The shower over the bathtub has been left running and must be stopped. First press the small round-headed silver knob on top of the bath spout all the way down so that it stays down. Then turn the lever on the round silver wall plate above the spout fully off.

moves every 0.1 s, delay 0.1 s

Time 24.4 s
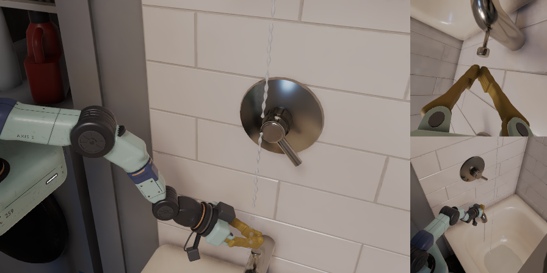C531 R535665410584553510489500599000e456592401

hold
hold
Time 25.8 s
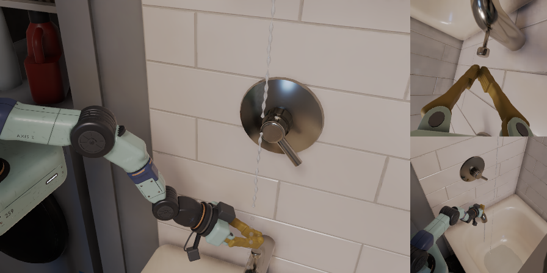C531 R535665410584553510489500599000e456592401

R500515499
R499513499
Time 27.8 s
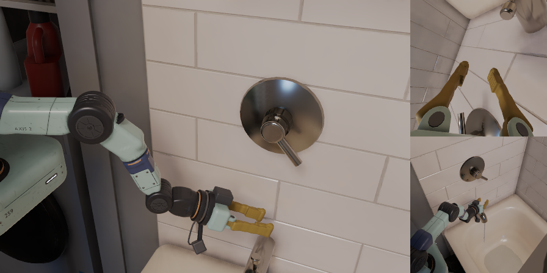C531 R537648409593536510483516597040e456584400

R506469499490497485500
R506469500490498485500
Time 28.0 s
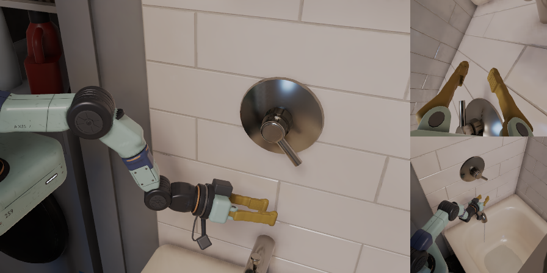C531 R538641409596527510483525595040e456582400

R507469500490498486500
R510467502490498486500
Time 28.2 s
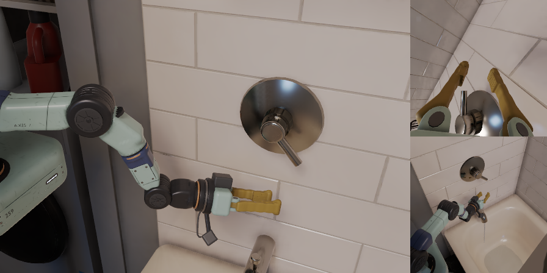C531 R540635409598517510485534593040e456581400

R513464505491498486500
R515464509494498491500
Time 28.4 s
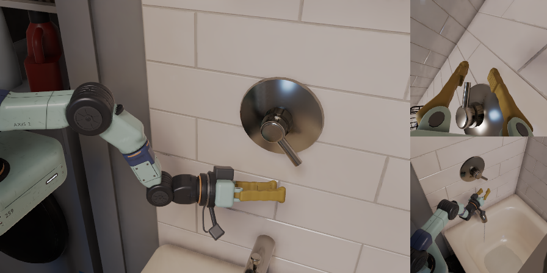C531 R542627410599508511487543590040e456581400

R516468511
R514477510499499499500
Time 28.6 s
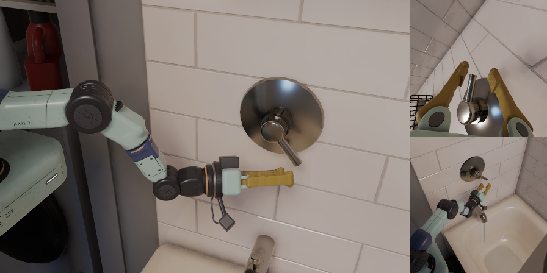C531 R546620412599501512489548587040e456579401

R510486507500498499500
R504494503
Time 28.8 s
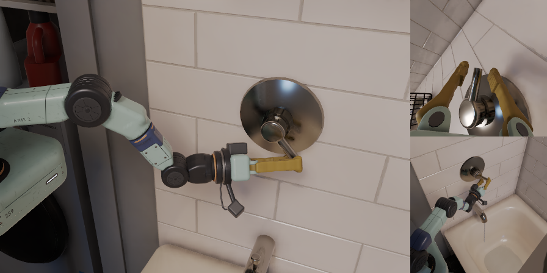C531 R549614414599501512489549587040e456577402

R500498500
hold
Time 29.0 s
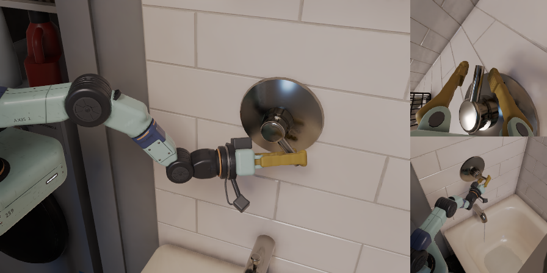C531 R551612415599500514488549587040e456578402

hold
hold
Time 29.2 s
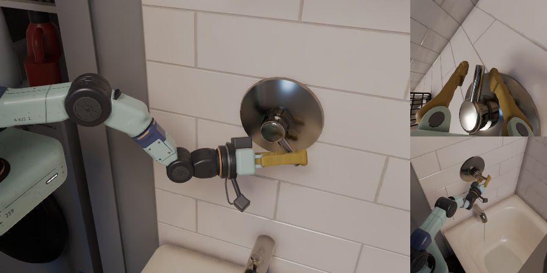C531 R551612415599500514488548587040e456577402

hold
hold
